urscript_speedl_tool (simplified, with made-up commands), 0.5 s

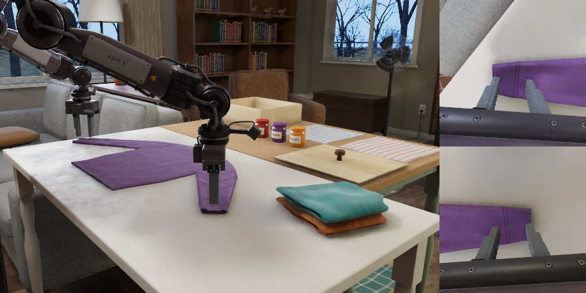R -11 332 842, 0 100 1, -1 1 -100, 40. L -496 332 1445, 0 100 0, 98 0 -22, 40. Base. Camera 367, 0 26 97, 100 0 0

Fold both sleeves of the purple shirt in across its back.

right: speedl(in_tool([0.002, 0.000, 0.017, -0.03, 0.00, 0.00]), a=5)
right: rq_move(161)
left: speedl(in_tool([0.000, -0.007, 0.024, 0.00, 0.00, -0.02]), a=5)
left: rq_move(161)
set_base([0.000, 0.000, 0.000])
